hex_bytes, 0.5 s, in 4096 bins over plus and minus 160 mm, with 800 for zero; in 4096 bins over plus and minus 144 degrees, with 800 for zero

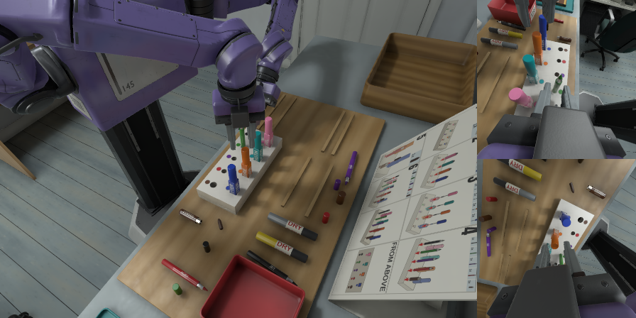R -25 440 446, 0 100 0, -100 0 -6, 30. L -18 509 564, -39 64 -66, -86 0 51, 24. Base. Camera 610, -6 74 67, 100 7 0

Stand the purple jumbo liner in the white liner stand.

C1FC336FE800800800AF69C14AC5327FD6E87E9BEE800800800
